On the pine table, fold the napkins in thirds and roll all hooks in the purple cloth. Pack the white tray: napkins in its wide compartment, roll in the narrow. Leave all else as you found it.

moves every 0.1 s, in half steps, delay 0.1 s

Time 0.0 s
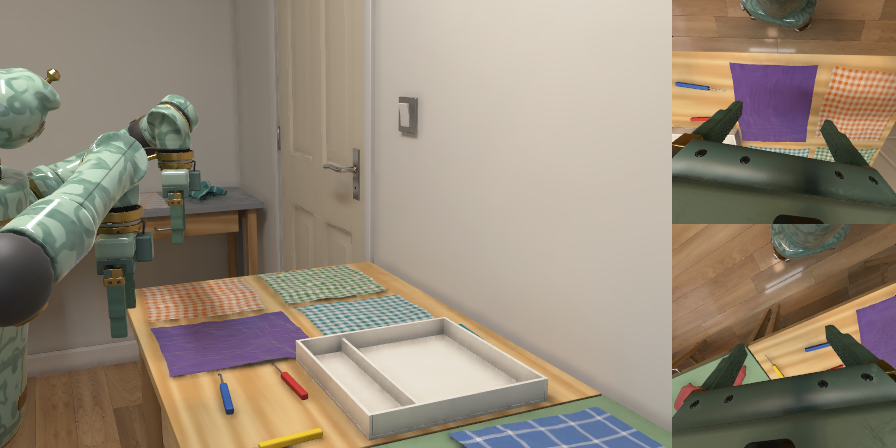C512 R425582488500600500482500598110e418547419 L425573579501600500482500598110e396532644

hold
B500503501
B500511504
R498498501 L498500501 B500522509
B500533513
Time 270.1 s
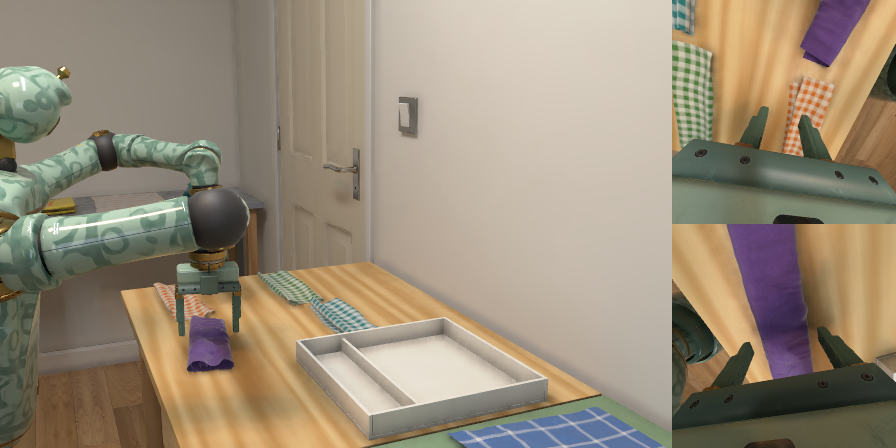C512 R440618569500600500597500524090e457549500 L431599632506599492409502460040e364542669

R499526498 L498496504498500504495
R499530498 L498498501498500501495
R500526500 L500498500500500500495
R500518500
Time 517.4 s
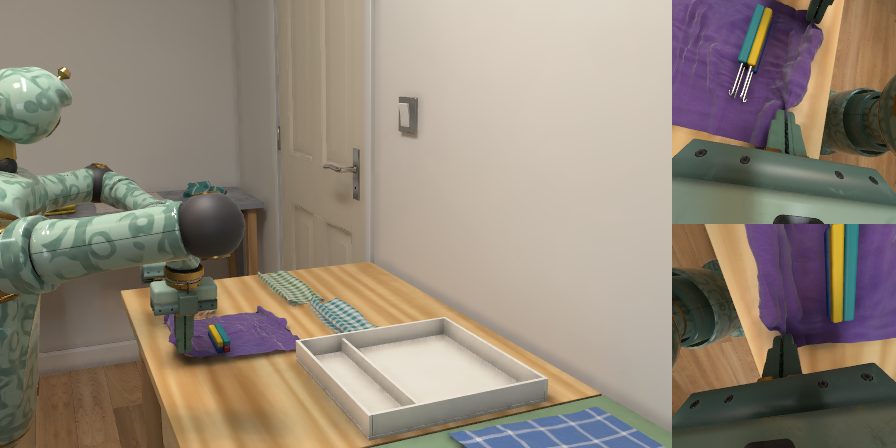C512 R432620555492599506592505539002e457548485 L418618597518584448409495460002e357562675

R525474509495500516500 L522478508502502519500
R527476509492500519500 L525480509500502523500
R530478512492500522500 L527482512497502525500
R531480514490500523500 L530482512495502526500
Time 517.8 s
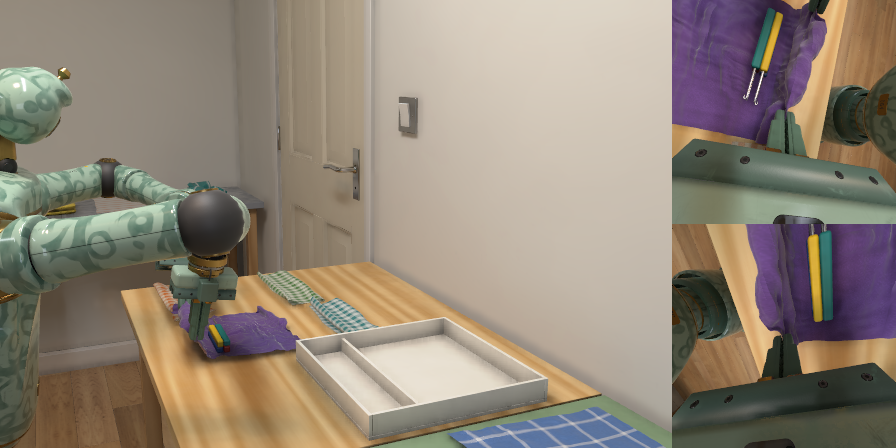C512 R438614558477597502590520539002e457547487 L423614599503585448410480461002e365559671

R534484514488500524500 L531484514495502526500
R534490514488500527500 L533490513492500526500
R534498514488500527500 L533498513491500527500
R534504514488500527500 L531504514489500529500
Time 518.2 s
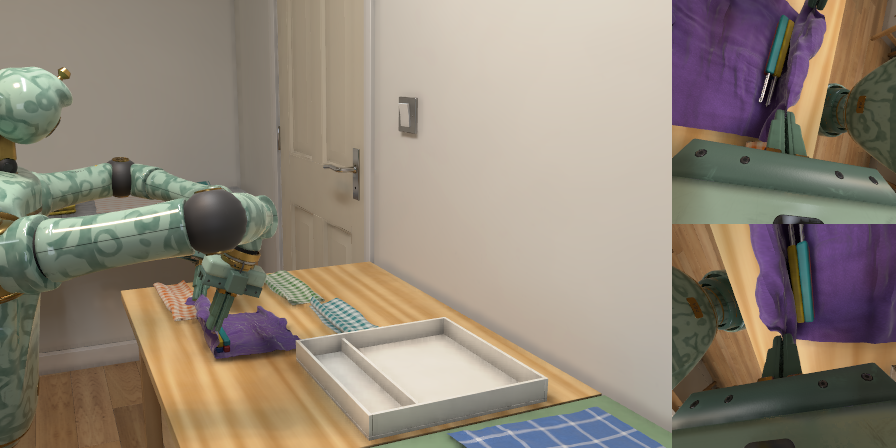C512 R445612561459591494584541536002e457549495 L430612602486581443416460463002e374558666

R530508512487500525500 L527508512490500526500
R524512512488500524500 L523512510490500523500
R519514508490502520500 L518514507492500519500
R514514505492502516500 L514514505492500516500
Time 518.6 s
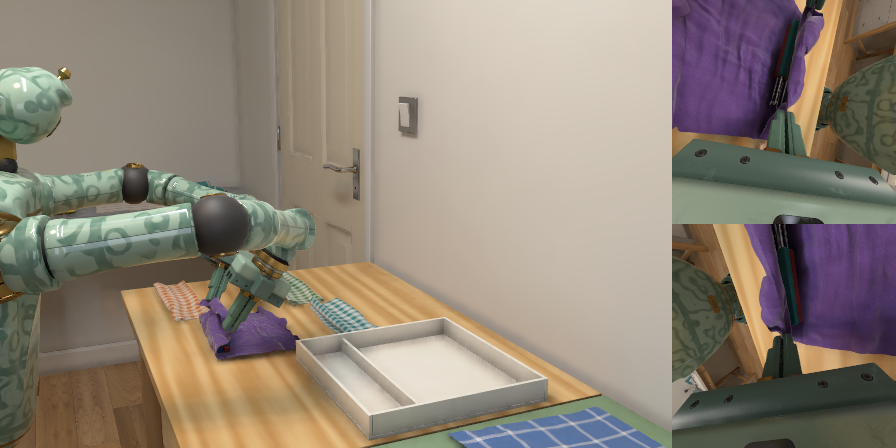C512 R451614563443581487575558532002e456553506 L435614604472573437425443467002e383561660

R510516503493502513500 L509516505493502513500
R508516504491502512500 L508516504493504511500
R505514504493502508500 L506512501495502506500
R502510503495502504500 L503508500497502502500
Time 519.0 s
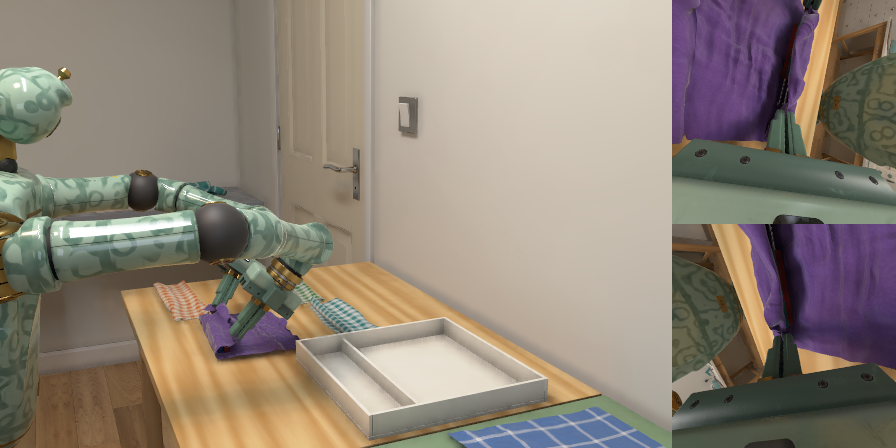C512 R453618564435575484570566527002e455557512 L438618605465567434429435472002e388565655

hold
L500500500500500500500
R499500498500500500500
hold
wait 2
